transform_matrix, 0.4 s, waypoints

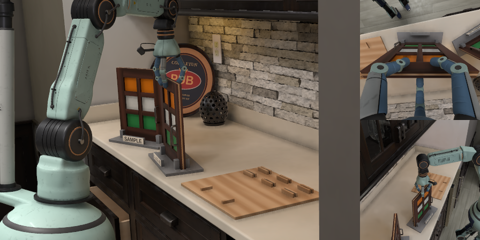R 481 47 294, -1 0 -100, 90 43 -1, 50, tips 0 -33 147, 29 16 146, -29 16 147. Base. Camera -1045 -1320 615, 74 64 -22, 65 -76 -5
matrix: -0.431 0.902 -0.007 0.481 0.902 0.431 0.001 0.047 0.004 -0.006 -1.000 0.294; gripper: 0.050; thumb: 0.000 -0.033 0.147; index: 0.029 0.016 0.146; middle: -0.029 0.016 0.147
base: 0.000 0.000 0.000

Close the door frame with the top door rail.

matrix: -0.431 0.902 -0.003 0.464 0.902 0.431 0.004 0.059 0.005 -0.001 -1.000 0.333; thumb: 0.000 -0.034 0.147; index: 0.028 0.016 0.146
base: 0.000 0.001 0.000
